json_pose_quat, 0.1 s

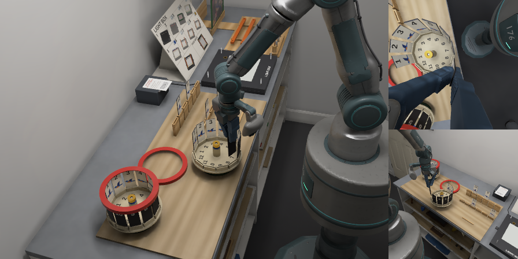R 418 -36 210, -4 -9 -100, -67 74 -3, 2. Base. Camera 455 1032 1175, 6 -75 -65, -100 -2 -7
{"arm": {"position": [0.418, -0.036, 0.210], "rotation": [0.036, 0.359, -0.932, 0.032], "gripper": 0.002}, "base": [0.000, 0.000, 0.000]}

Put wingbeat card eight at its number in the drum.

{"arm": {"position": [0.417, -0.035, 0.184], "rotation": [0.035, 0.361, -0.931, 0.031], "gripper": 0.000}}
